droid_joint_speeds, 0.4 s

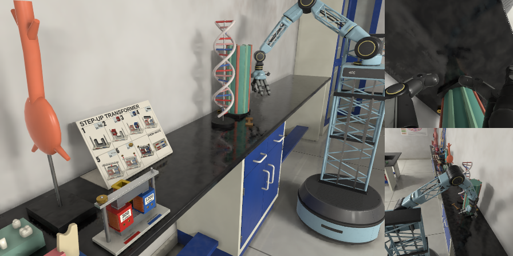R joints 96 50 20 99 -27 36 -111, 158 -677 138, 0 0 -100, 64 77 0, 42, tips 0 -34 158, 30 125 157, 0 31 160, -30 125 157. Torso joints 739. Base. Camera 2144 76 594, -77 -54 -34, -56 82 -2

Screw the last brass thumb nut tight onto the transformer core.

[0.14, 0.32, 0.11, -0.59, -0.06, 0.31, -0.52, 0.73, 0.000, 0.000, 0.000, 0.000, 0.000, 0.000, 0.000, 0.000, 0.000, 0.000, 0.000, 0.000, 0.000, 0.000, 0.000, 0.000]
